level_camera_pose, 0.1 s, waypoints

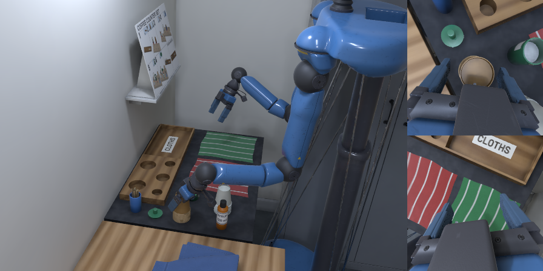R 102 919 1850, -44 88 -20, -41 0 91, 94. L -40 1021 1297, -37 85 37, 70 0 72, 94. Base. Camera 1101, 2 49 87, 100 -4 0
R526730713456588480459500591094 L490755574463585537570500572094 B500500500

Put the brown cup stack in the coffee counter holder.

R526730712456588480459500591094 L488758576463585536570500572061
